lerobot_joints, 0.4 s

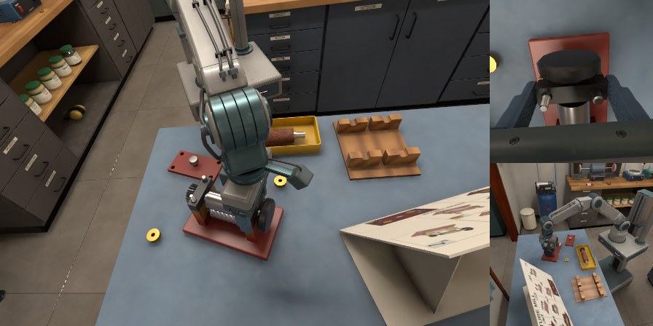R joints 12 46 11 62 -9 73 -52, 699 -75 102, 0 -1 -100, 76 -65 1, 74. Torso joints 459. Camera 947 -120 548, -62 11 -77, 32 94 -12
{"j1.pos": 12.2, "j2.pos": 45.5, "j3.pos": 11.1, "j4.pos": 61.8, "j5.pos": -8.7, "j6.pos": 73.2, "j7.pos": -51.5, "grip.pos": 67, "t1.pos": 459.4}

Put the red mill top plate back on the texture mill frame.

{"j1.pos": 12.1, "j2.pos": 45.4, "j3.pos": 11.1, "j4.pos": 61.2, "j5.pos": -8.7, "j6.pos": 73.9, "j7.pos": -51.6, "grip.pos": 82, "t1.pos": 459.5}
